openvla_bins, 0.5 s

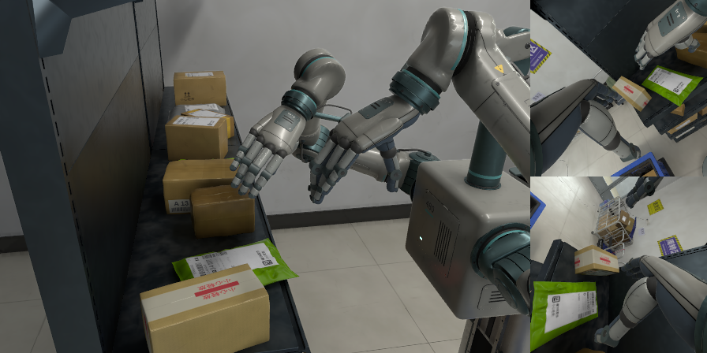R -7 9 768, -44 80 42, -31 30 -90, 93, tips 15 -18 118, 21 112 115, 4 113 118, -13 114 115, -28 109 93. L 124 13 608, 0 90 43, 99 -6 12, 93, tips 15 10 122, 21 -103 119, 4 -105 123, -13 -106 119, -28 -102 98. Camera 534, 0 -90 -43

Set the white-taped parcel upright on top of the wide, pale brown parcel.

114 166 83 145 63 122 255 128 128 128 128 128 128 128 128 128 128 128 128 128 128 128 128 128 128 128 128 128 255 128 128 128 128 128 128 128 128 128 128 128 128 128 128 128
